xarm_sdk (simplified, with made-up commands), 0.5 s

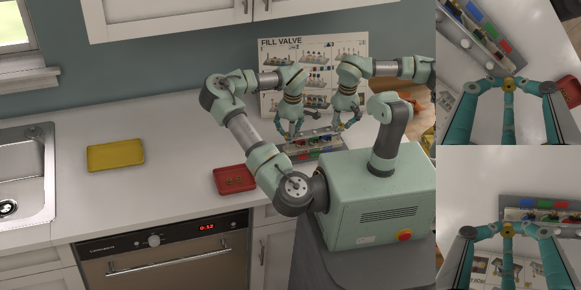R 469 -85 107, 0 -1 -100, 37 93 -1, 21, tips 0 -19 146, 15 8 146, -17 8 146. L 456 105 108, -1 0 -100, -99 15 1, 21, tips 0 19 146, 15 -9 146, -16 -8 147. Base. Camera -814 535 1312, 72 -10 -69, -16 -99 -2
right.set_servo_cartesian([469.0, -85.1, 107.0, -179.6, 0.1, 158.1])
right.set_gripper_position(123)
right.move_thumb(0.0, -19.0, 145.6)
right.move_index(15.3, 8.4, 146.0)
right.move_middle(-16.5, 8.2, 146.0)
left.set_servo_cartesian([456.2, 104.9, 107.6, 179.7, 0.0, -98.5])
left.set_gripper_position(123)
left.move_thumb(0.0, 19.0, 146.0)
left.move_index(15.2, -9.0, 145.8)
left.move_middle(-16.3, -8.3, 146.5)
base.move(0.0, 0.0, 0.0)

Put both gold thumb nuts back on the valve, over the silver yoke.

right.set_servo_cartesian([470.2, -85.1, 105.7, -179.7, 0.2, 150.9])
right.set_gripper_position(36)
right.move_thumb(0.0, -4.8, 138.9)
right.move_index(-5.3, 1.0, 134.7)
right.move_middle(3.4, -3.2, 134.1)
left.set_servo_cartesian([456.4, 104.9, 107.4, 179.6, 0.0, -106.0])
left.set_gripper_position(34)
left.move_thumb(0.0, 7.0, 141.0)
left.move_index(5.3, 2.1, 139.8)
left.move_middle(-2.2, 0.7, 139.5)
base.move(0.1, 0.1, 0.0)
